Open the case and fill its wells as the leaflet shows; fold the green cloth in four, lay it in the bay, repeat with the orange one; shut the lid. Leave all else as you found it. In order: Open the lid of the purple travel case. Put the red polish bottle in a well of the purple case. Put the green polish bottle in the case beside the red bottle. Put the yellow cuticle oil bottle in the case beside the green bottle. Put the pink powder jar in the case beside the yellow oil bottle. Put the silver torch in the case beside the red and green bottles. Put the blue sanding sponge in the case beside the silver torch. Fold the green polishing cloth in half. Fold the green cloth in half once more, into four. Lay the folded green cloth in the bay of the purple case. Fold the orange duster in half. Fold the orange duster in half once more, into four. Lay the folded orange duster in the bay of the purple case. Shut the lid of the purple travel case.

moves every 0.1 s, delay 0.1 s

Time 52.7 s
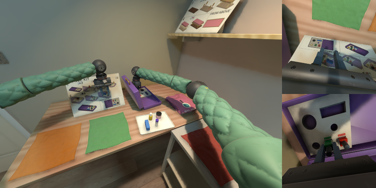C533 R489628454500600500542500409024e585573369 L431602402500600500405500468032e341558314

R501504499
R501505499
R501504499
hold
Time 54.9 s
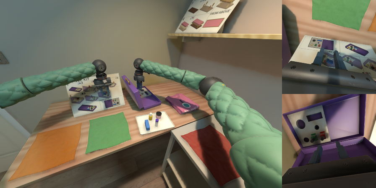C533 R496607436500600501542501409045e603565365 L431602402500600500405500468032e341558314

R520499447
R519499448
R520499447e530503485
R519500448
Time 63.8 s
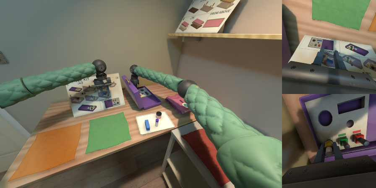C533 R484628465500600500542500409025e571572371 L431602402500600500405500468032e341558313

R501504499
R501505499
R501504499
hold
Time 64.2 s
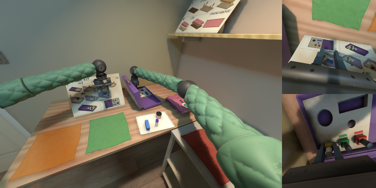C533 R484631465500600500542500409025e571573371 L431602402500600500405500468032e341558313

hold
hold
R501499499500500500510
hold
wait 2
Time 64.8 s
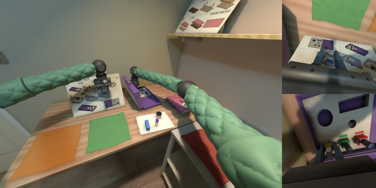C533 R484632465500600500542500409035e571573371 L431602402500600500405500468032e341558313

R502495499
R502485499
R501473498
R502458496
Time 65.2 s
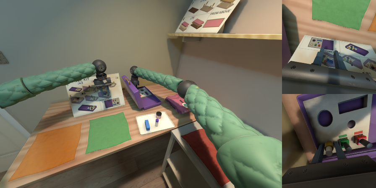C533 R485629465500600500542500409035e571572371 L431603402500600500405500468032e341558313

R505450490500500500524e500481501
R511452477e518482498
R517466464e532491495
R523480454e540502493
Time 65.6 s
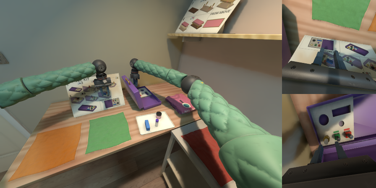C533 R486611460500600500542500409050e578564371 L432602402500600500405500468032e341558313

R524491450e543505490
R525498448
R526498448
R527497448
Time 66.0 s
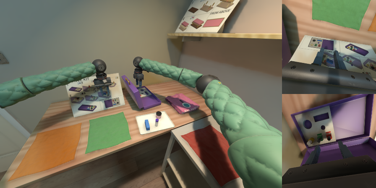C533 R494606443500600501542501409059e599563366 L431602402500600500405500468032e341558314

R527496449e539507484
R528496449e538504483
R529496449e537503482
R529498449e537506480
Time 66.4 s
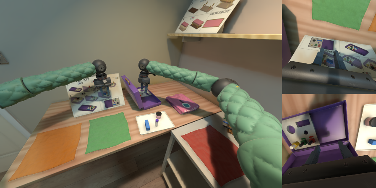C533 R507605419500600501542501409059e618565359 L431602402500600500405500468032e341558314

R529499449e536506479
R529502450e535504478
R530506450
R529507451
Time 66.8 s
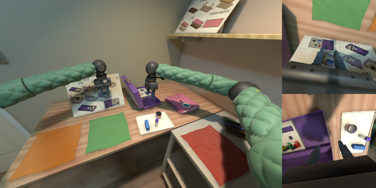C533 R519605398500600501542501409059e634565349 L431602402500600500405500468032e341558314

R527511454
R521517463
R515522474
R507520487
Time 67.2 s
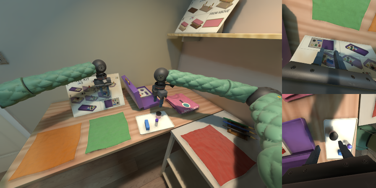C533 R529608381500600501542501409059e648568338 L431602402500600500405500468032e341558314

R502515494500500500500
R500507498
hold
hold
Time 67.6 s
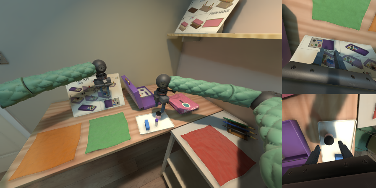C533 R532616376500600501542501409059e651571335 L431602402500600500405500468032e341558314

hold
R499499499
hold
R498500499
R498499499
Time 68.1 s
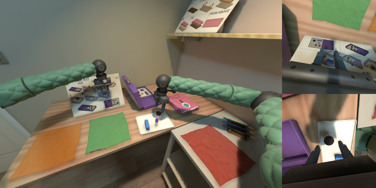C533 R532617376500600500542500409059e651571335 L431602402500600500405500468032e341558314

hold
R499498499
hold
R500500499
R500507499
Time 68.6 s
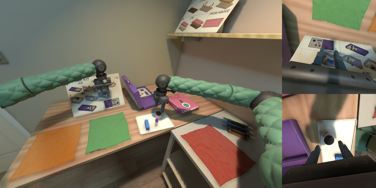C533 R531617376500600501542500409059e650571336 L431602402500600500405500468032e341558314

R501515499e497507501
R501522500e497508501
R501524500500500500500
R500524499
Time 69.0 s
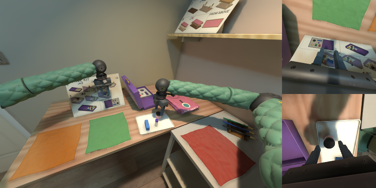C533 R532625377500600500542500409059e651573335 L431602402500600500405500468032e341558314

R500518499
R499510499
hold
hold
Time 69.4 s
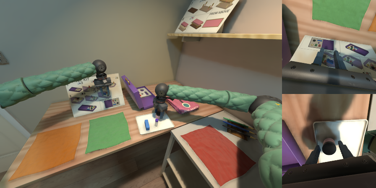C533 R532632377500600500542500409059e651577334 L431602402500600500405500468032e341558314

R500498499500500500460
R500498499500500500460
R500498499500500500460
R499498499500500500460
R499498499500500500490
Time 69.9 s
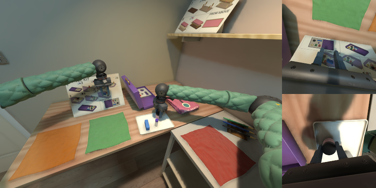C533 R532632377500600500542500409039e651577334 L431602402500600500405500468032e341558314

R499498499500500500490
R500499499500500500490
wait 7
R500498499
hold
hold
hold
R499488500
R498478504
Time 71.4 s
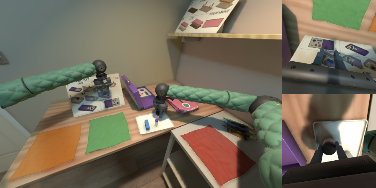C533 R532631377500600500542500409039e651577334 L431602402500600500405500468032e341558314

R494471517
R489471531
R485477543e474491524
R483486548
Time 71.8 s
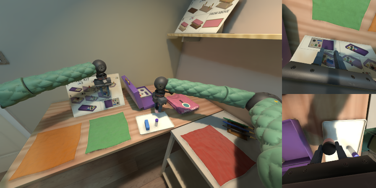C533 R530621384500600500542500409039e647573338 L431602402500600500405500468032e340558315

R482489551
R483490550
R483490552
R483491551e464496523
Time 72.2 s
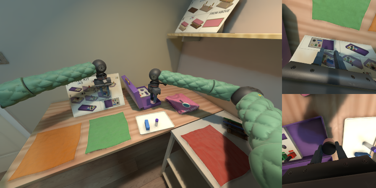C533 R523616406500600499542499409039e635571348 L431602402500600500405500468032e341558314

R483493550
R483493551
R483495552
R484495553e453496522
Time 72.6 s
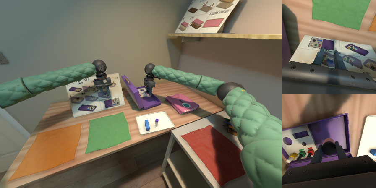C533 R516614428500600499542499409039e620569357 L431602402500600500405500468032e341558314

R484497552
R484497552
R484501551
R485504551
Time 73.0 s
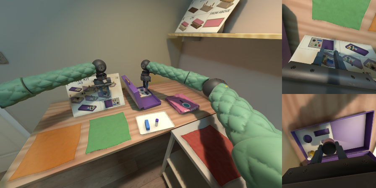C533 R509613450500600499542499409039e603567365 L431602402500600500405500468032e341558314

R487511544e444501513
R489516535
R494519521
R498519508
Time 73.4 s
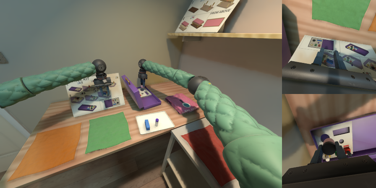C533 R503617469500600499542499409039e583566370 L431602402500600500405500468032e341558313

R501515501
R501510499501500500500
R500507499
R500506499
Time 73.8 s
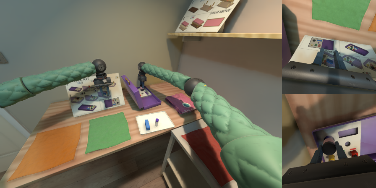C533 R502624472500600500542500409039e580569370 L431602401500600500405500468032e341558313

R501503499
hold
R501499498
hold
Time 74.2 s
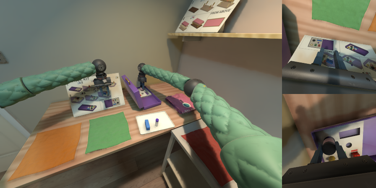C533 R503626472500600500542500409039e580570370 L431602402500600500405500468032e341558313

R501498499
hold
hold
hold
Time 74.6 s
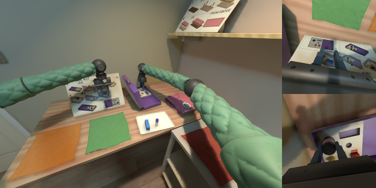C533 R503626472500600500542500409039e580570370 L431602402500600500405500468032e341558313

hold
hold
R502498498
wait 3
R501499499
R502501499
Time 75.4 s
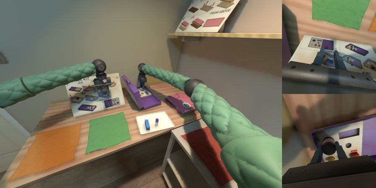C533 R503626471500600500542500409039e581570370 L431602402500600500405500468032e341558313

R502503499
R501504499
R501504499
R501504499
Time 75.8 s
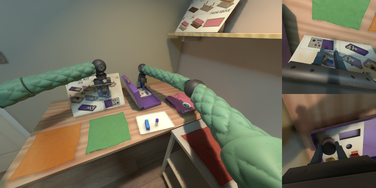C533 R503628471500600500542500409039e581571370 L431602402500600500405500468032e341558313

R501504499
R500503499
R501503499
hold
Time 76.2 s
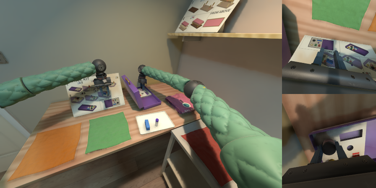C533 R503630472500600500542500409039e580572370 L431602402500600500405500468032e341558313

hold
hold
R500499498500500501510
hold
R501499499500500500500
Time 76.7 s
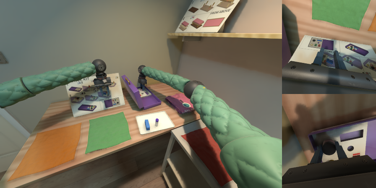C533 R503631471500600500542500409039e581573370 L431602402500600500405500468032e341558313

R501498499
R501495499
R501486498
R501473496e491490502
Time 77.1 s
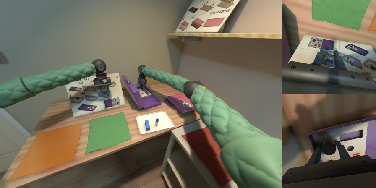C533 R503631471500600500542500409049e581573370 L431602402500600500405500468032e341558313

R503459489e499484502
R505453479500500500490e511482499
R508459465
R510469455
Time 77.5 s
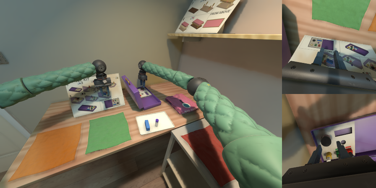C533 R504619468500600500542500409049e586567369 L431603401500600500405500468032e341558313

R512484449
R512494445e535505489
R511498443
R511498443
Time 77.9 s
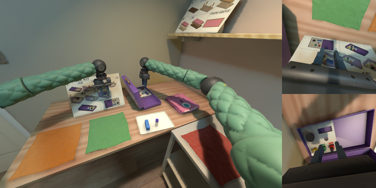C533 R508608447500600501542501409039e604565364 L431602402500600500405500468032e341558314

R512500442
R512499442e529506486
R512498443e527504486
R512497443e525504486
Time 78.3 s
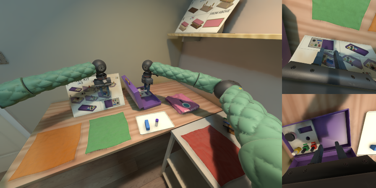C533 R512608423500600501542501409039e620567357 L431602402500600500405500468032e341558314

R512496442e525505485
R511495443e522504486
R511494443e521503486
R512494443e522502485
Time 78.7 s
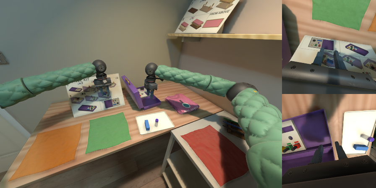C533 R517607399500600501542501409039e633567350 L431603402500600500405500468032e341558314

R512495443e521502485
R511498443e518502486
R510506444e518504486
R509514447
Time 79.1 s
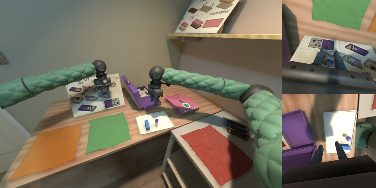C533 R522605376500600501542501409039e643567343 L431602402500600500405500468032e341558314

R507520457
R504520470499501500500
R502519484
R501515493
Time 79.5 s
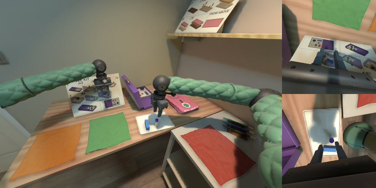C533 R525612358500600501541501409039e648569338 L431602402500600500405500468032e341558315

hold
hold
R499498499
hold
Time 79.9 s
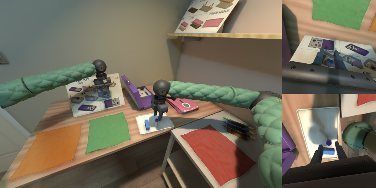C533 R525616357500600500541500409039e649572337 L431602402500600500405500468032e341558314

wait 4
R499499499
hold
R499499499
hold
hold
R500507500
R500516500
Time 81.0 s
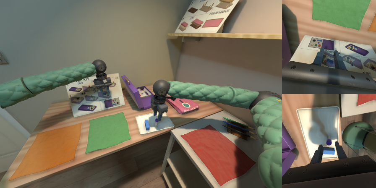C533 R525617357500600500541500409039e649572337 L431602402500600500405500468032e341558314

R501523499
R501525499
R500524499
R500518499
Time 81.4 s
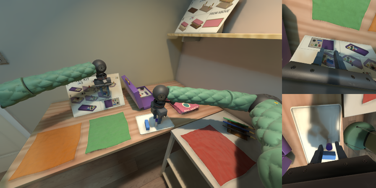C533 R525624357500600500541500409039e649576336 L431602402500600500405500468032e341558314

R500510499
hold
R499499499
R499499499500499500461
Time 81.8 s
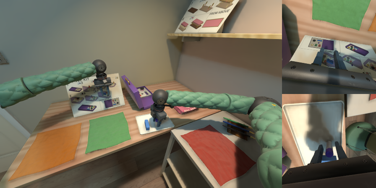C533 R525631357500600500541500409039e649579335 L431602402500600500405500468032e341558314

hold
R500498499500500500500
hold
hold
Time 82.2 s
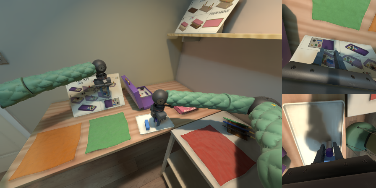C533 R525631357500600500542500409019e649579335 L431602402500600500405500468032e341558314

hold
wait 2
R499490501e498496503
R498480505e495490506
R494474518
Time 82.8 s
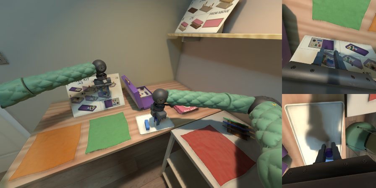C533 R525630357500600500542500409019e649578336 L431602402500600500405500468032e341558314

R491473532
R488475544
R488480548
R488486549e477494519
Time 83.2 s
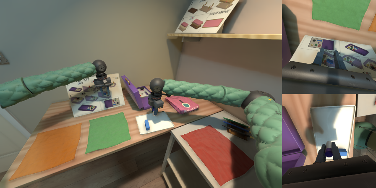C533 R521619373500600499542499409019e644573341 L431602402500600500405500468032e341558314

R488489549
R488492550
R488494550
R488495551
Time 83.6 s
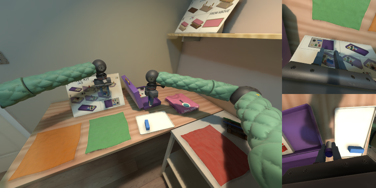C533 R517615394500600499542499409019e635571348 L431602402500600500405500468032e341558314

R487495551e469498519
R488495550e467498519
R488494551e465498519
R488495551e464500518
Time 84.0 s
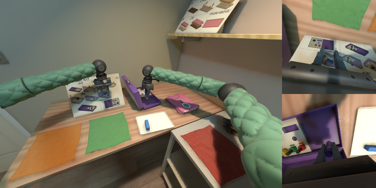C533 R512614416500600499542499409019e624570355 L431602402500600500405500468032e341558314

R488495551e462497518
R488499551
R488504549
R489511545
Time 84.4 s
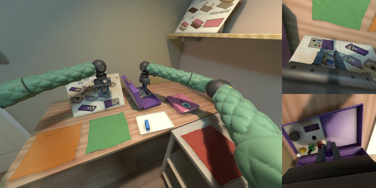C533 R507613438500600499542499409019e610568362 L431602402500600500405500468032e341558314

R492516537
R495519523
R498521510
R500517502e491509501
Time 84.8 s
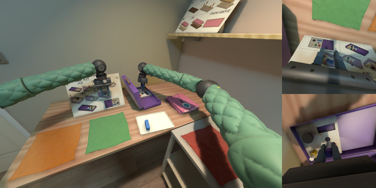C533 R503619451500600499542499409019e598570366 L431602402500600500405500468032e341558313

R501511500
R501507499
R500507499
hold
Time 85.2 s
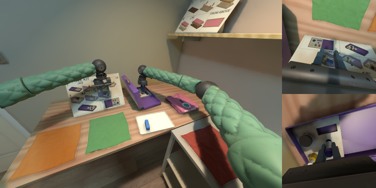C533 R503625452500600500542500409019e597572366 L431602402500600500405500468032e341558314

hold
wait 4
R502499499
hold
R501498498
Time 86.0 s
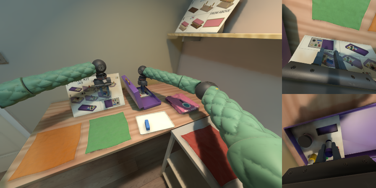C533 R503626452500600500542500409019e597573366 L431602402500600500405500468032e341558314

hold
hold
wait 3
R501499500
R501501501
